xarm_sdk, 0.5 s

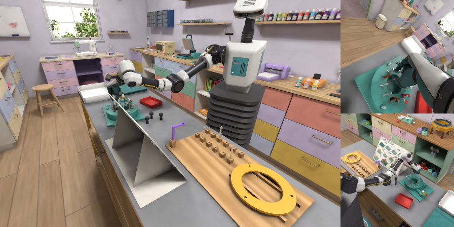R 564 -572 132, 0 -7 -100, -3 -100 7, 4, tips 15 33 124, 16 60 125, 6 43 74, -10 40 66, -22 39 60. Base. Camera 1146 176 504, -75 -47 -46, -53 85 1
arm.set_servo_cartesian([563.9, -571.7, 131.8, 176.0, 0.0, -1.8])
arm.set_gripper_position(32)
arm.move_thumb(14.9, 33.2, 124.2)
arm.move_index(15.9, 60.3, 125.1)
arm.move_middle(6.3, 43.3, 74.3)
arm.move_ring(-9.7, 40.0, 65.8)
arm.move_little(-21.6, 39.2, 59.8)
base.move(0.0, 0.0, 0.0)

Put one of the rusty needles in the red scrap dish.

arm.set_servo_cartesian([571.2, -571.8, 103.4, 176.1, 0.0, -0.8])
arm.set_gripper_position(35)
arm.move_thumb(14.9, 32.9, 124.3)
arm.move_index(15.7, 60.6, 125.1)
arm.move_middle(6.2, 43.3, 74.3)
arm.move_ring(-9.8, 40.0, 66.2)
arm.move_little(-21.4, 39.2, 59.9)
